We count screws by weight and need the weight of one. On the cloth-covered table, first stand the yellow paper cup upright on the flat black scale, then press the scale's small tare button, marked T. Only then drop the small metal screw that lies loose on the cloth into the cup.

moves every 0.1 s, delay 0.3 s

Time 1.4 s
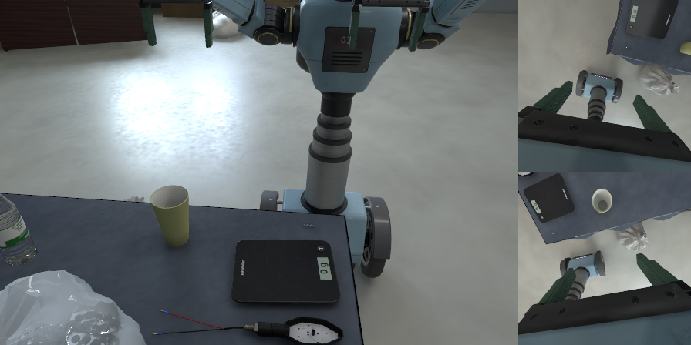C535 R456551438500600500400500509110e445522507 L562552436500600500400500509110e627512469

hold
R500501499
R499507496499501501500
R497516492498503503500
R495527487497504504500e494515494
R493536482496506505500e492522491
R492544479494507506500e490526491
R492548477492507507500e489529493
R492551477490507507500e489532495
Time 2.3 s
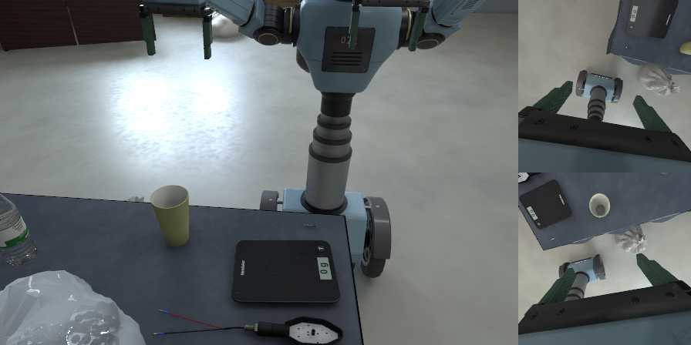C535 R455558434496600497401496513110e444525506 L562552436500600500400500509110e627512469

R493552478487507506500e488535498
R495551480485506505500e488536501
R497546482484505504500e488534506
R500541485484504502500e489533508
R502535488484502501500e490530510
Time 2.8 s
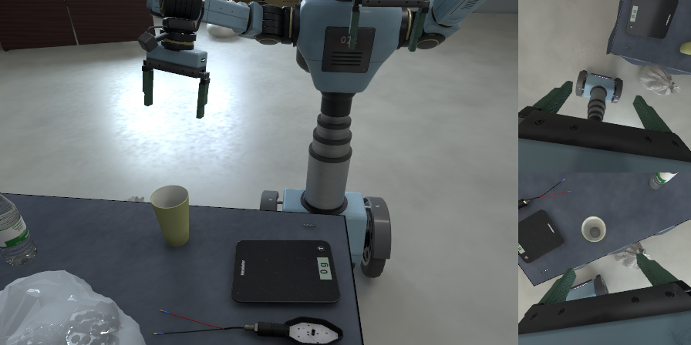C535 R451584422482597483405487528110e438542502 L562552436500600500400500509110e627512469

R503529491485501500500e491526512
R503521493486501499500e493521511
R504516496488500499500e494517510
R504512498491500499500e495511509
R504507499494500499500e497508506 Le501500500
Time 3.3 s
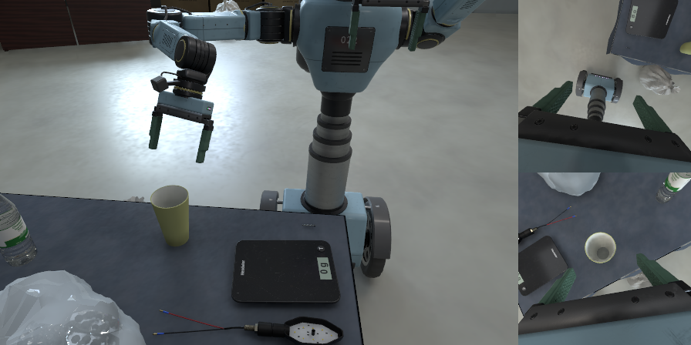C535 R451607414476586455407494537110e432561507 L561552436500600500400500509110e627512469

R502503499496500500500
R501502500
hold
hold
R499501499501500500486
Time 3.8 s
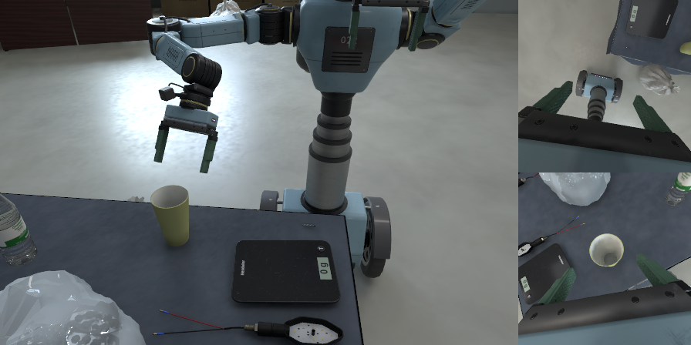C535 R453611413477580444407500538110e430565510 L561552436500600500400500509110e627512469

R496509494
R492519487
R489530480
R487535475
R488534476499500500500
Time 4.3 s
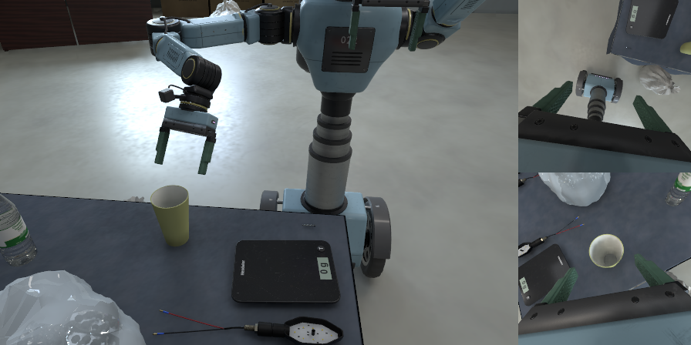C535 R451615411477580444407499538096e431566508 L562552436500600500400500509110e627512469

R491529479
R494521485
R496515490
R498508494
hold
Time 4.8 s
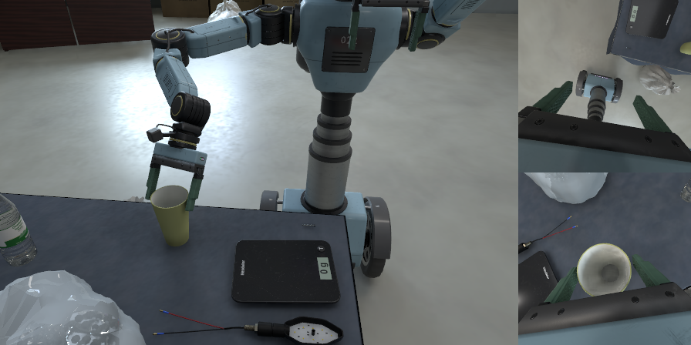C535 R446630400477580444407500538096e436572501 L561552436500600500400500509110e627512469

hold
hold
R499499500500500500497
R500500500500500500496
R500500500
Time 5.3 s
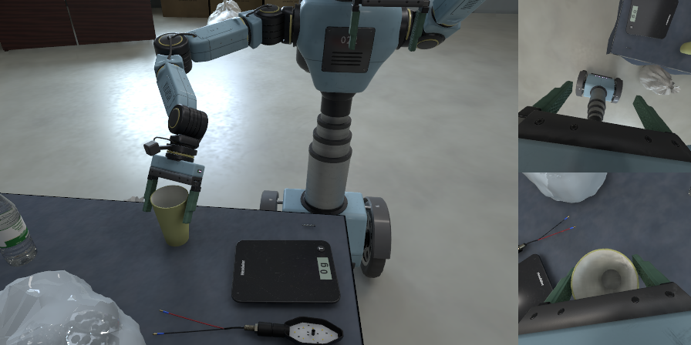C535 R445635397477579444407500538096e438573498 L561552436500600500400500509110e627512469

R500500500500500500497
hold
R500500500500500500497
hold
R500500500500500500497
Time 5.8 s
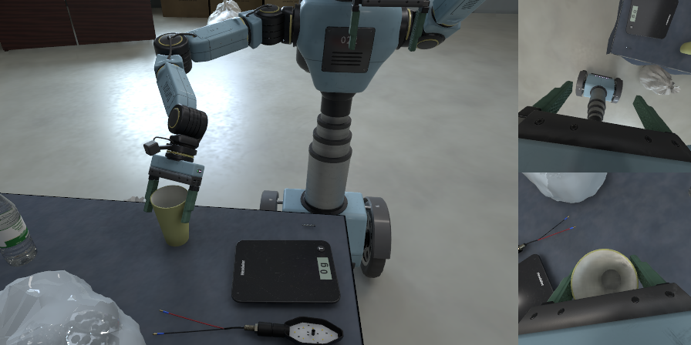C535 R444634397477579444407500538089e438573498 L561552436500600500400500509110e627512469

hold
R500500500500500500497
hold
hold
hold
hold
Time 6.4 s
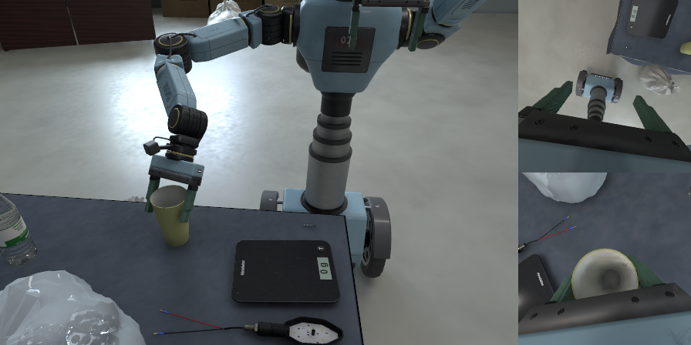C535 R444634397477579444407500538082e438573498 L561552436500600500400500509110e627512469

R500500501500500500497
R500500500500500500496
R500500500500500500509
R500500500500500499497
hold
R500500500500500500500
R500500500500500501496
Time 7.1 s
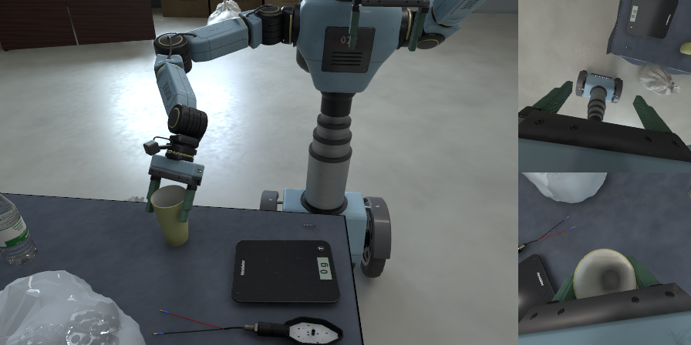C535 R444634397477579444407500538078e437573498 L561552436500600500400500509110e627512469

R500500500500500500509
R500500500500500500497
R500500500500500500509
hold
hold
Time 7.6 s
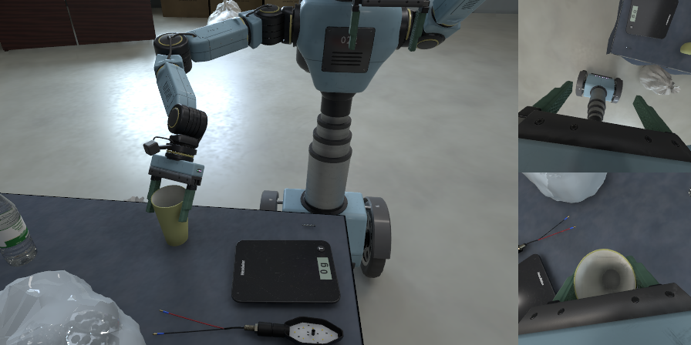C535 R444634397477580444407500538077e437573498 L561552436500600500400500509110e627512469

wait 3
R500487500
R502472499
R511462495
R522462490
R535473484
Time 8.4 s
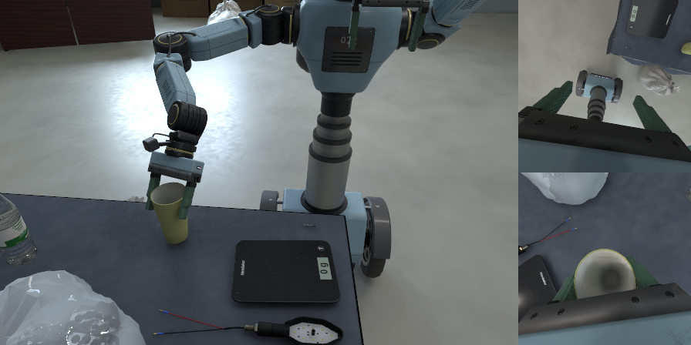C535 R445629397477579444407500538076e437571499 L561552436500600500400500509110e627512469

R543487481500501500500
R548495479500502500500
R549498478e531498467
R549500478500501500500e534498468
R549501478e537498469
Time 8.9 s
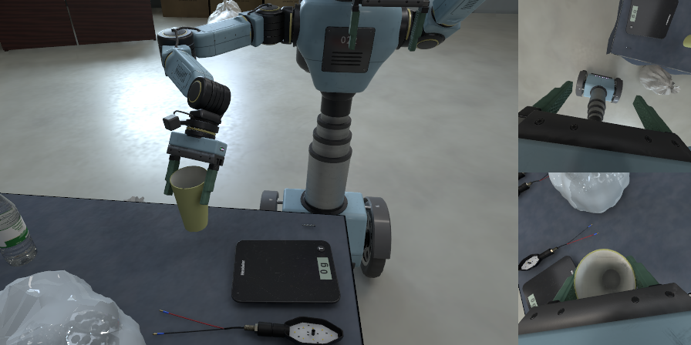C535 R464616389477580444408500539076e446568487 L561552436500600500400500509110e627512469

R549501479500501500500e540500471
R548500479
R546506480
R541514482
R527519488
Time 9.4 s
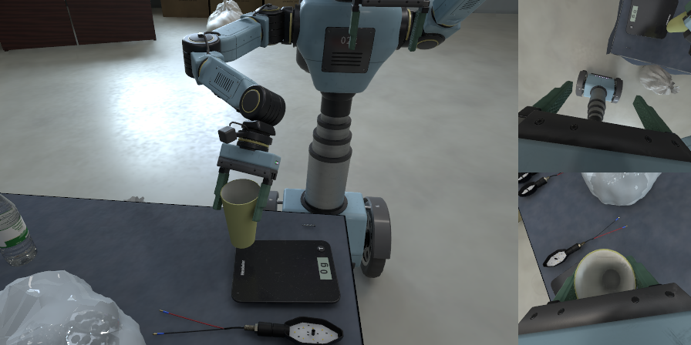C535 R491616376475580445409500541076e467567471 L561552436500600500400500509110e627512469

R512520495
R503512498
R501504500500500500500
hold
hold
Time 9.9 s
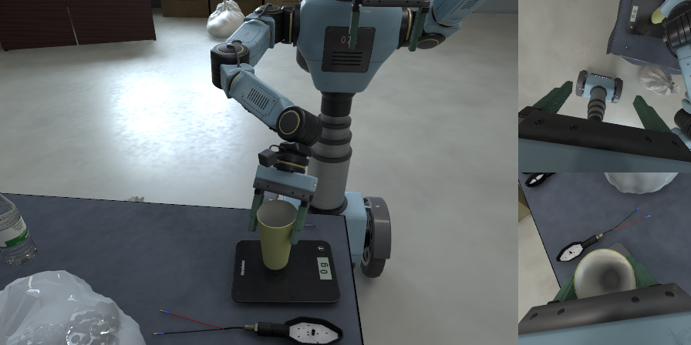C535 R504625371475580445409500541076e480572465 L561552436500600500400500509110e627512469

hold
hold
R500505500
R500511500
R500512499
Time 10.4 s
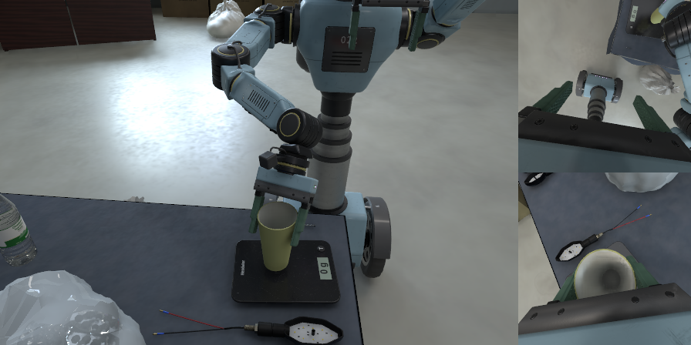C535 R504625371475580445409500541076e480572465 L562552436500600500400500509110e627512469

R500509499
hold
R500502501
hold
hold
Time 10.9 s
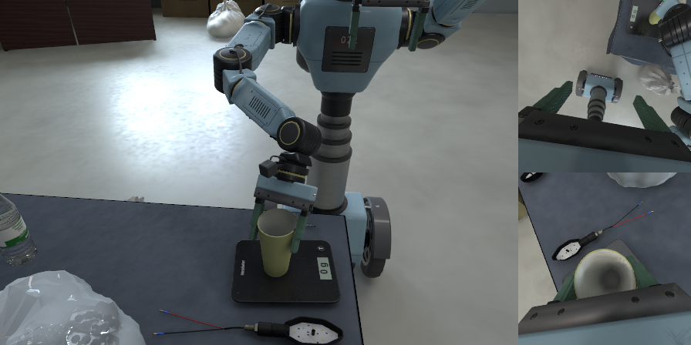C535 R504630371475580445409500541076e481574465 L561552436500600500400500509110e627512469

R500500500500501500528
hold
R500500500500500500500
hold
R500498501
R503490507
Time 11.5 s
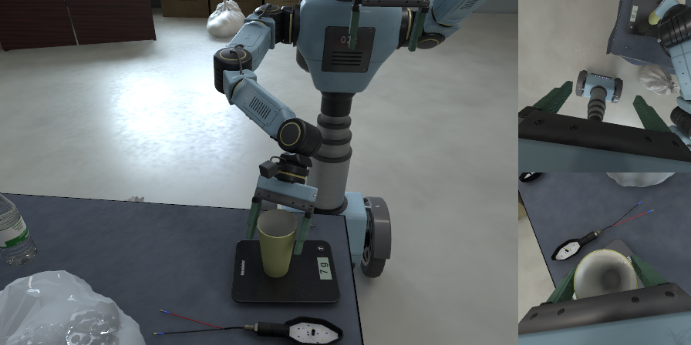C535 R504630371475580445409500542099e481574465 L561552436500600500400500509110e627512469

R507479514
R510468520
R512460522
R514456521501502497500
R515454517503505494500
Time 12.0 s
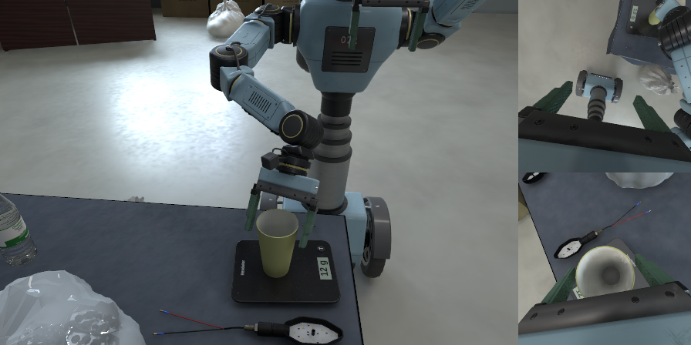C535 R506623375475580445409500541104e476569467 L561552436500600500400500509110e627512469

R516453513505508491500
R517454511505510489500
R520466513505511487500
R522483514506511487500
R519511512506511487500
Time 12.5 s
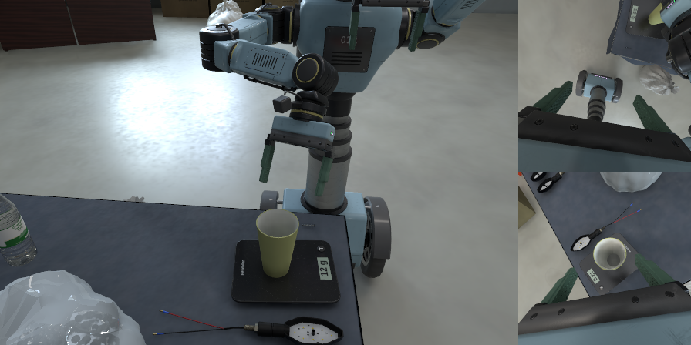C535 R514599385479584450413508550104e476557467 L561552436500600500400500509110e627512469

R516534509505511487500
R513546508505511487500
R512547507505511488500
R513547508505511488500
R513545508505509489500
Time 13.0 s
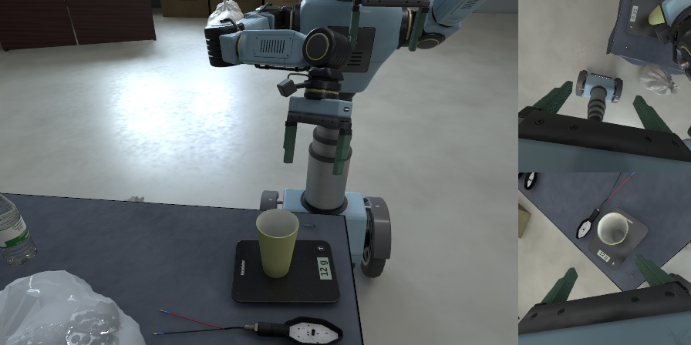C535 R524599391490592461428520566104e478559466 L562552436500600500400500509110e627512469

R509536506504507492500
R507525504502505494500
R504512502
R500504500
hold
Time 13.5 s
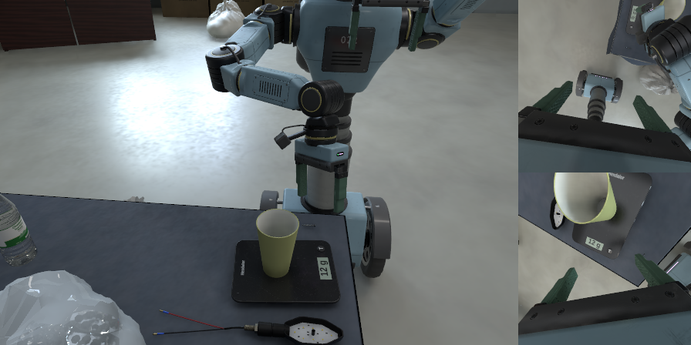C535 R530624395504596471447527581104e478575467 L561552436500600500400500509110e627512469

R500500500
R500502500500500500460
R501511496500500500460
R501521492500500500460
R502527490
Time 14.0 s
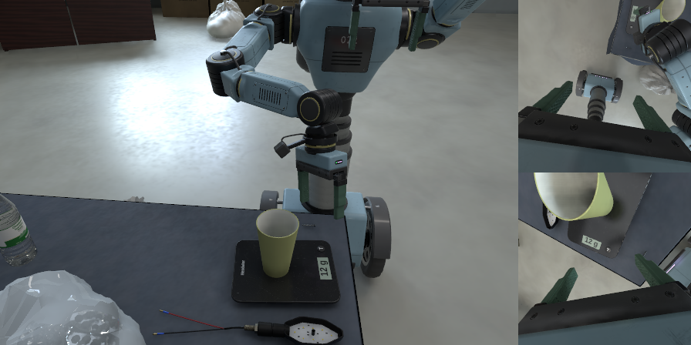C535 R531627395505595471449528581104e478576467 L561552436500600500400500509110e627512469

R502530490
R502531490500500500460
R502530490500500500460
R501524493500500500460
R500519497500500500460
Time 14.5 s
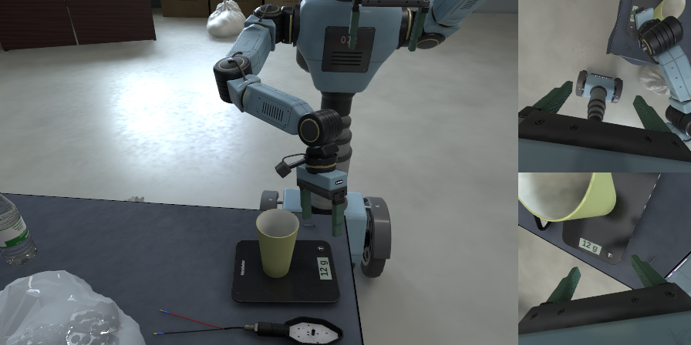C535 R531640390505596471449527581078e485582466 L561552436500600500400500509110e627512469

R500514499499500500460
R500511499
R500506499
hold
hold
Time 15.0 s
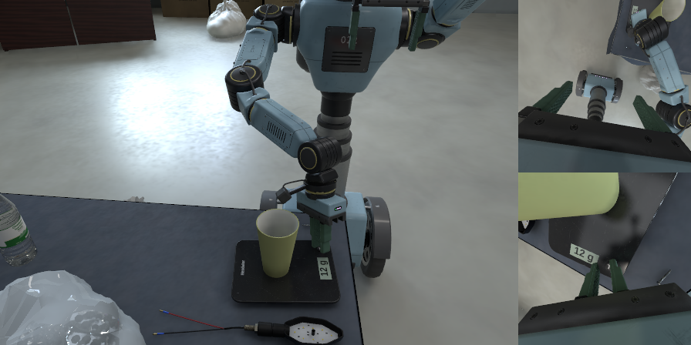C535 R532651388505596471448527581006e489586466 L561552436500600500400500509110e627512469

R501503499
R501505499
hold
hold
R500496502501501500531
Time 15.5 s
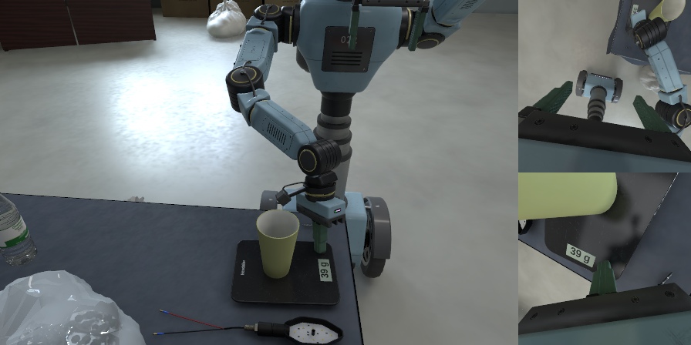C535 R532651388505596471448527581000e490586466 L561552437500600500400500509110e627512469

R499487505502504500500
R498482510504509499500
R498481515506513499500e493495500
R497487518507514499500
R497493520507515499500
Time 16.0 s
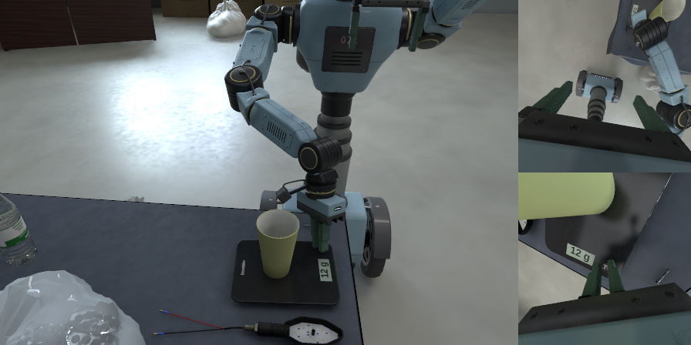C535 R532649389504596472451526583020e488585466 L562552436500600500400500509110e627512469

R496497521507515499500
R497499521508515499500
R497500521508515499500
R497500522507515499500
R498501522507515499500
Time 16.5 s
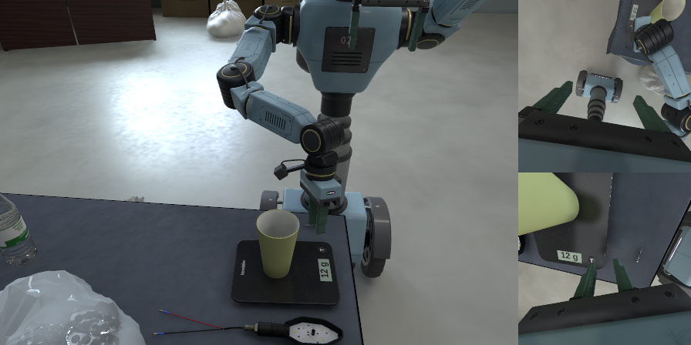C535 R530643399500599483475516596031e484584467 L561552436500600500400500509110e627512469

R498501521507514499500
R498500517505510499500
R498499513504507500500
R499500507
hold
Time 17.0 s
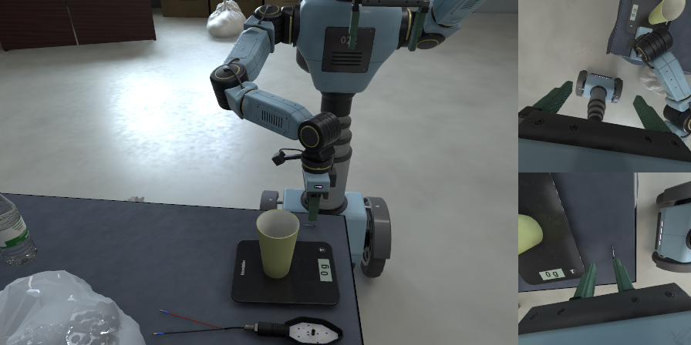C535 R529643410500600497504503600031e479585468 L561552436500600500400500509110e627512469

hold
hold
R500512500500498500500
R499524500500496499500
R499529500500496499500
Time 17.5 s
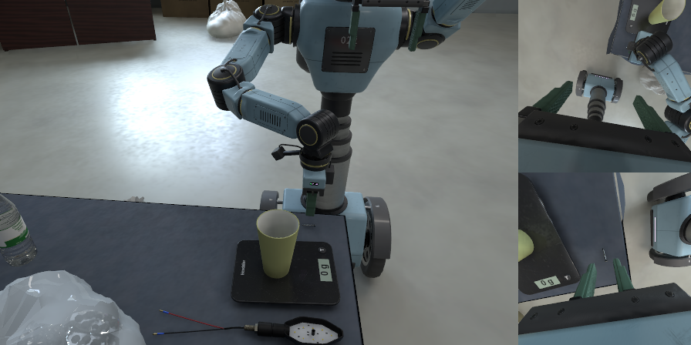C535 R528643414500600500510500599031e478586469 L561552436500600500400500509110e627512469

R499525499
R500519500500499500500
R500512499
R500506500
hold
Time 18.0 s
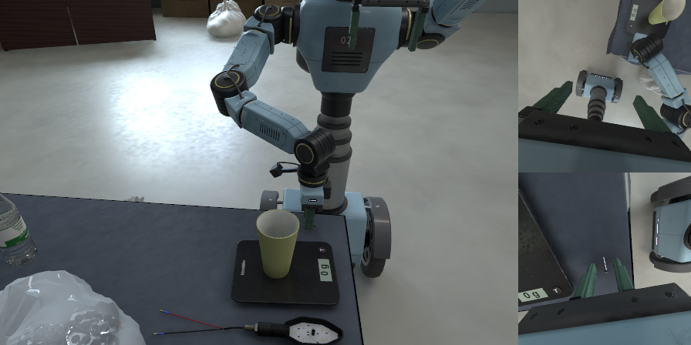C535 R528656414500600500505500600031e480591470 L562552436500600500400500509110e627512469

hold
R500501500500500500469
R500500500
hold
hold
hold
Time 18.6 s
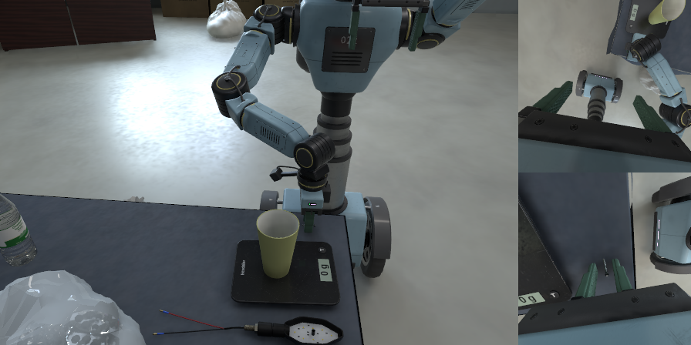C535 R528657414500600500505500600020e480592470 L561552436500600500400500509110e627512469

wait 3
R499488499
R498474498
R495462492498500500500
R492455487496500500500
R491452484494500500500
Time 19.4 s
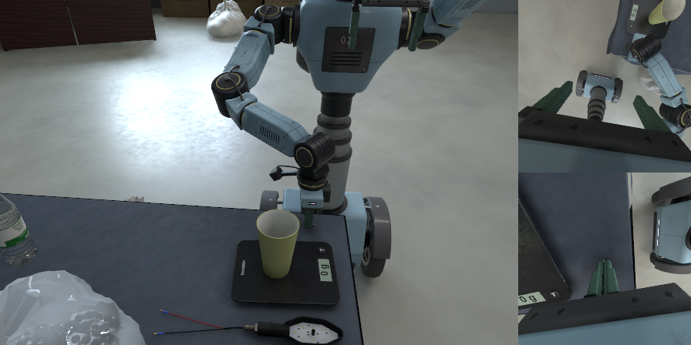C535 R528653413500600500505500600002e479589470 L561552436500600500400500509110e627512469

R491452483493500500500
R490452483493500500500
R489453481492500500500
R487456476492500500500
R483462472492500500500
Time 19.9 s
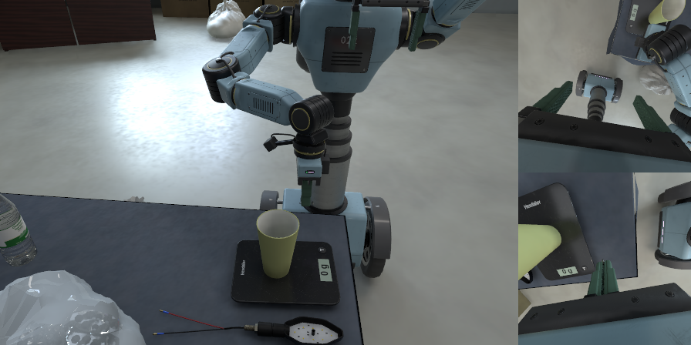C535 R523628406500600490505510599002e474576468 L561552436500600500400500509110e627512469

R479473465492500500500
R476486459492500500500
R477505459494500500500
R480521463495500501500
R488533474
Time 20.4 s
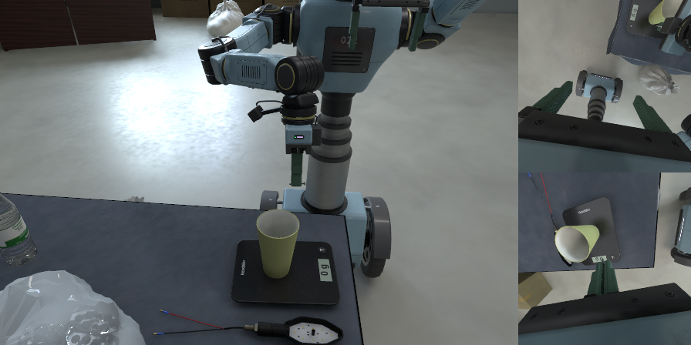C535 R514608390501597476505524597002e476567466 L561552436500600500400500509110e627512469

R494536485
R498531492
R500522496
R501512499
hold
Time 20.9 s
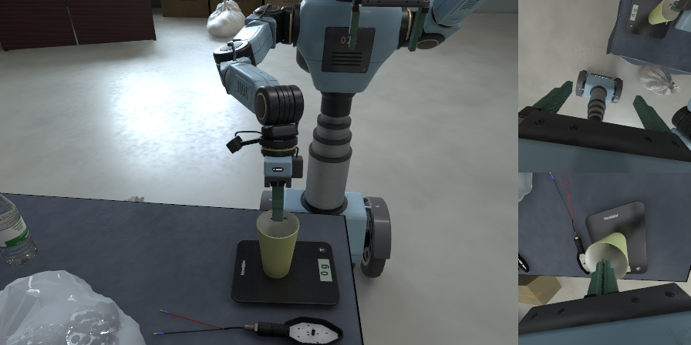C535 R506622376500596471505529596002e486572464 L561552436500600500400500509110e627512469

hold
R500500500
R500500500500500499518
hold
R500500500500500500500
hold
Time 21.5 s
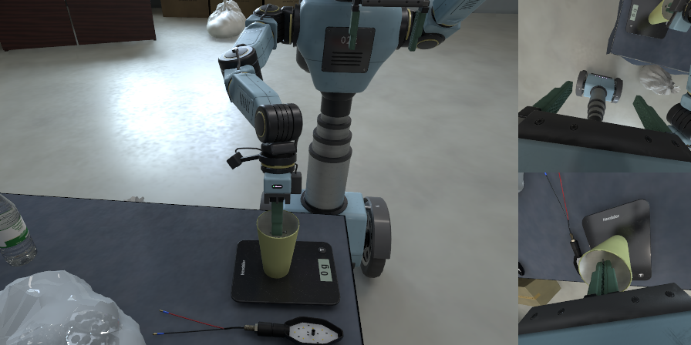C535 R506626375500596471504529595002e487573464 L561552436500600500400500509110e627512469

R500499500
R500490501
R500480504
R500469508
R499462513
